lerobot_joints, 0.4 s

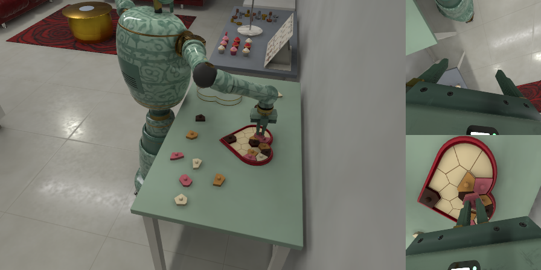R joints 82 131 -102 106 -108 77 -91, 98 -640 951, 0 1 -100, 67 -74 0, 13. L joints 169 60 -137 123 163 -113 86, 334 300 1220, 0 0 -100, 0 100 0, 110. Torso joints 359. Base. Camera -805 -1167 1842, 53 52 -67, 71 -70 1
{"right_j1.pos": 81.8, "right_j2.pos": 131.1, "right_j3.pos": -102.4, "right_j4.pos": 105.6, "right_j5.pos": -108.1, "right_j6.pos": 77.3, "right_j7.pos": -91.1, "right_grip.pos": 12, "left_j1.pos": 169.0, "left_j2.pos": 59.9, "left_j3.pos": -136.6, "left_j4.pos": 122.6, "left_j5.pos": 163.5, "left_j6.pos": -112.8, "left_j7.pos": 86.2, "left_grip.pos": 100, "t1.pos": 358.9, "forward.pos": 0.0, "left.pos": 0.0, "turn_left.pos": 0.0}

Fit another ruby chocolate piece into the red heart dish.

{"right_j1.pos": 82.7, "right_j2.pos": 133.7, "right_j3.pos": -107.2, "right_j4.pos": 100.8, "right_j5.pos": -106.0, "right_j6.pos": 73.3, "right_j7.pos": -105.8, "right_grip.pos": 0, "left_j1.pos": 168.9, "left_j2.pos": 60.0, "left_j3.pos": -136.7, "left_j4.pos": 122.7, "left_j5.pos": 163.3, "left_j6.pos": -112.7, "left_j7.pos": 86.2, "left_grip.pos": 100, "t1.pos": 359.4, "forward.pos": 0.2, "left.pos": 0.1, "turn_left.pos": 0.0}
